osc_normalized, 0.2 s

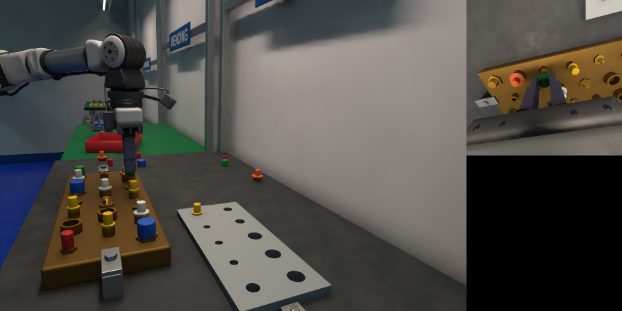R 575 97 85, 1 -1 -100, -4 -100 1, 19. Base. Camera 492 -553 256, 44 87 -23, 90 -44 3

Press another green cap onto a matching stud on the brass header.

[0.005, -0.001, -0.041, 0.000, 0.000, 0.000, 1.00, 0.000, 0.000, 0.000]
